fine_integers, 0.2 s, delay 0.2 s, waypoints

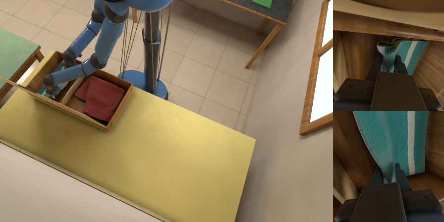R 480 96 45, 26 -17 -95, 80 -51 31, 31. L 589 266 46, 26 -16 -95, 80 -51 31, 31. Base. Camera 35 1032 1403, -14 -37 -92, -98 15 9
47998,9601,4516,25018,13793,2197,3129,58856,26631,4561,25029,13792,2212,3076,0,0,0

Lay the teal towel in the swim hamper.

45672,10958,5016,26401,14561,1075,2830,56530,27988,5061,26423,14535,1104,2776,5,-4,-2
